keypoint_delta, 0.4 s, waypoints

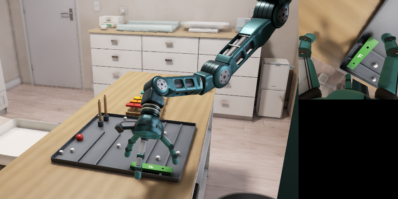R -8 527 820, -5 99 -17, 27 17 95, 148, tips 0 -94 147, 82 47 147, -81 47 147. Base. Camera 1366, 0 35 93, 100 0 0

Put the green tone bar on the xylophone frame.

R501520500t500502501i497499502m500500500 B500500500
